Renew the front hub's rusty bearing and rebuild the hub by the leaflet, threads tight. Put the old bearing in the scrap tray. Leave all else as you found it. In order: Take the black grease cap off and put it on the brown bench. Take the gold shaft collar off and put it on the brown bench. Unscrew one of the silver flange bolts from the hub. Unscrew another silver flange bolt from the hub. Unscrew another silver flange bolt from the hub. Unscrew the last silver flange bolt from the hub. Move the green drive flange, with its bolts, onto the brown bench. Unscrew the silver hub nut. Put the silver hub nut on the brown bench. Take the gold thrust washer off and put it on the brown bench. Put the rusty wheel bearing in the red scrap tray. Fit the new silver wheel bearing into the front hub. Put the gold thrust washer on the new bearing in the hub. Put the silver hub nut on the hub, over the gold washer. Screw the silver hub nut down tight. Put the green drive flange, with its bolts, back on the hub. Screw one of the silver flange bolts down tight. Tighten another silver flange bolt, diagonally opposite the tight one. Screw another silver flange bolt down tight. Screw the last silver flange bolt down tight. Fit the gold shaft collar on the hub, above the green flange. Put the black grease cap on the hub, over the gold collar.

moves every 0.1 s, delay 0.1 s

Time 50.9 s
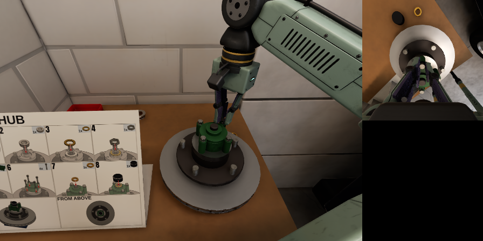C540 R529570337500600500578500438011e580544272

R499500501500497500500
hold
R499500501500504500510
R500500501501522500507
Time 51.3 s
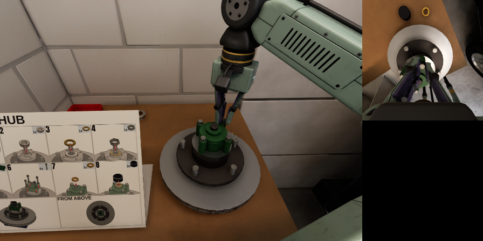C540 R529570337500600500585500448011e580543271

R500500500500541500500
R500500499500551500500e496487490
R500499500500554500500e500499498
R500500500500553500500e500500499
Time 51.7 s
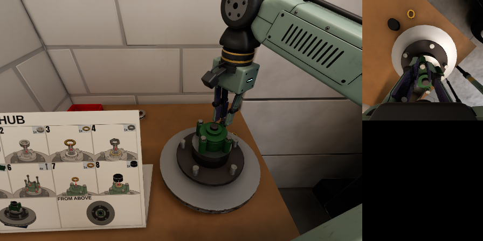C540 R529570338500600500550500413019e578538268

R500500500500553500500e500498498
R500500500500553500500e500499498
R500500500501551500488e501502500
R500500500500538500500
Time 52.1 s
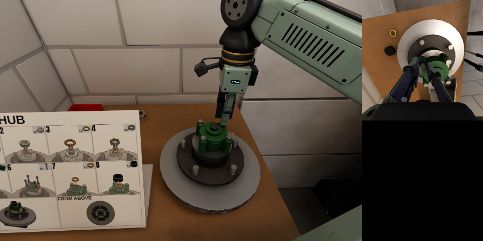C540 R529570338500600500476500403019e578538268

R500500500500518500500
R500500500500487500500
R501500500500460500500
R500500500500446500500e506518512
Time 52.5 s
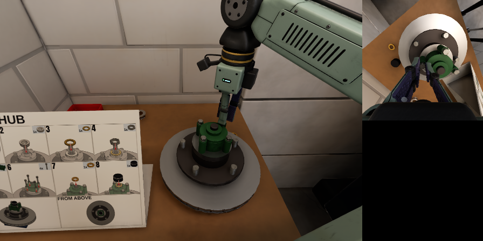C540 R529570338500600500453500412012e579539268

R500500501500443500500e503510507
R500500501500444500500e501504503
R500500501500443500500e500500500
R500500500500444500500e500498498
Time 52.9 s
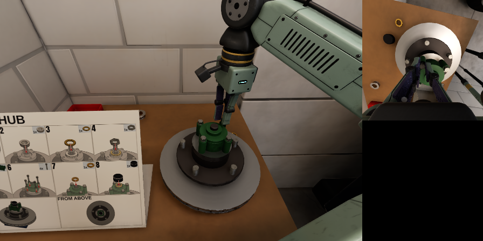C540 R529570338500600500530500405011e580544272

R500499500500448500500e500501501
R500498500500466500500
R500497500
R500498500500498500500
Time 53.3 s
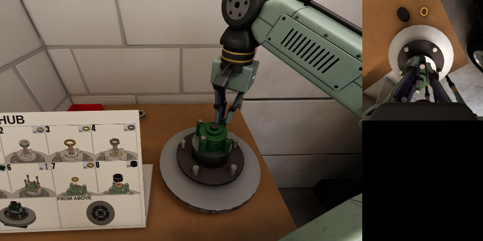C540 R529569337500600500584500446011e580545272

hold
hold
R500502500
R500503500500500500510
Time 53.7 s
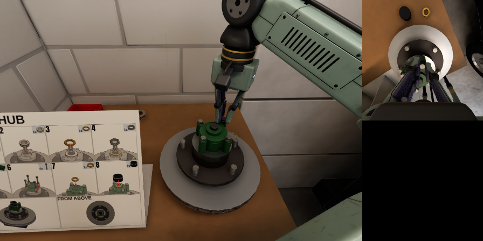C540 R529569337500600500585500447011e580545273

R500502500500500500508
hold
hold
R500498500
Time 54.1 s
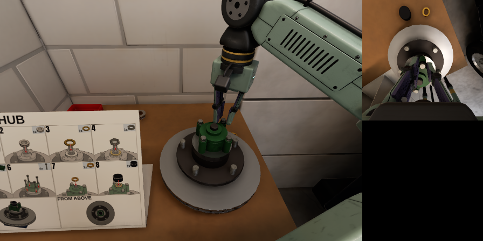C540 R529570337500600500585500448019e580545273

R497489500
R492480500500499500500e492485503
R476483500500498500500
R462494499500497500500
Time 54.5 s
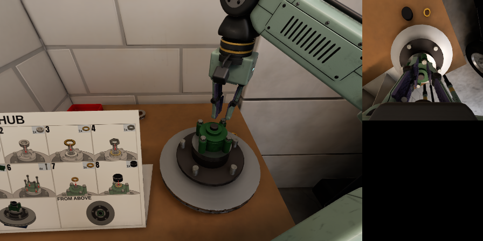C540 R527564338500600500585500448019e579543273

R465505499500496500500
R476511499
R489516500
R496517500
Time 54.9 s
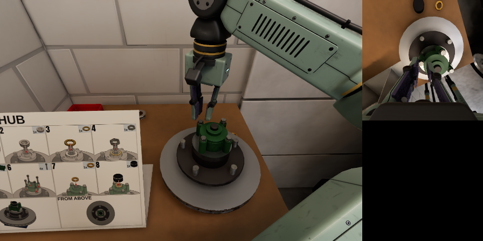C540 R514567337500600500588500452019e575539280

R500512500
hold
R500500500
R500499500500499500487
hold
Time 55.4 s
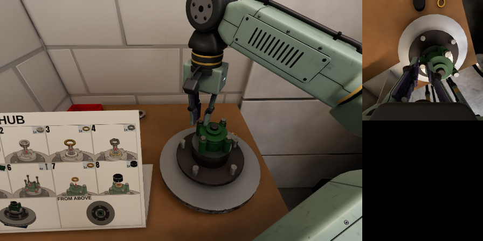C540 R514571337500600500587500451019e576542280

R500500500500500500500
hold
hold
hold
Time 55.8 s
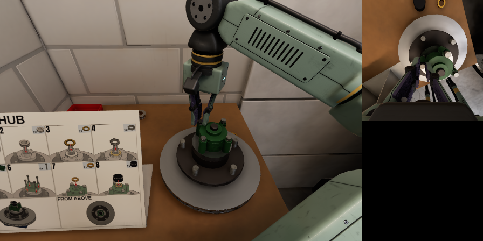C540 R514571337500600500588500452013e576542280

R500500500500497500500
R500500500500479500500e501508506
R500500500500460500500e502510507
R500500500500450500500e501506505
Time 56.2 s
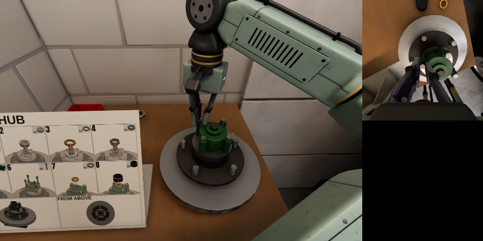C540 R514571337500600500593500462012e576543281

R500500500500449500500e500501501
R500500500500448500500e500498498
R500500500500448500500e500501501
R500500500500447500500e500502502
